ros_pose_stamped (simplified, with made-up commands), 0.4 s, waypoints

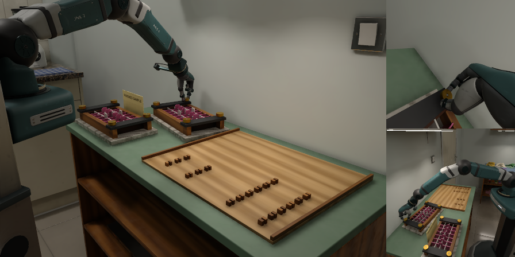R 819 -15 899, 5 4 -100, 99 -10 4, 11, tips 15 29 124, 16 65 125, 6 45 63. Base. Camera -422 -719 1254, 83 45 -33, 47 -88 -1
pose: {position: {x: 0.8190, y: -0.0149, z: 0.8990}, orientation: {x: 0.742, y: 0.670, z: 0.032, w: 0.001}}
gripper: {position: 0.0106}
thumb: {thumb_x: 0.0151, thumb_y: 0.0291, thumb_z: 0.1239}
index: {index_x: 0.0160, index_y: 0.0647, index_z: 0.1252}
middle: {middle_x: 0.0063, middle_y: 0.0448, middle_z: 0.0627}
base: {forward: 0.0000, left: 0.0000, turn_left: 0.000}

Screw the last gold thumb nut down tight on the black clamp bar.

pose: {position: {x: 0.8185, y: -0.0191, z: 0.8992}, orientation: {x: 0.744, y: 0.667, z: 0.034, w: -0.002}}
gripper: {position: 0.0197}
thumb: {thumb_x: 0.0156, thumb_y: 0.0209, thumb_z: 0.1242}
index: {index_x: 0.0162, index_y: 0.0725, index_z: 0.1254}
middle: {middle_x: 0.0063, middle_y: 0.0443, middle_z: 0.0648}
